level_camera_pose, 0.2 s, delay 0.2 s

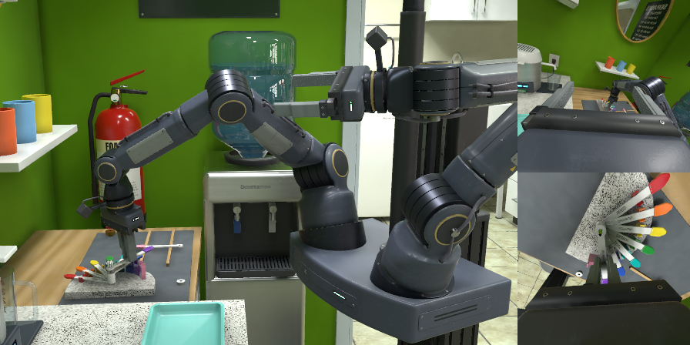R -307 515 1300, 10 99 10, -71 0 70, 11. L 53 100 952, -94 7 33, 29 -29 91, 110. Base. Camera 600, 0 24 97, 100 0 0
R423629575510599510429500570011 L513525488406507533529471591110 B500500500

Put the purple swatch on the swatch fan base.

R424632575500600501428500570000
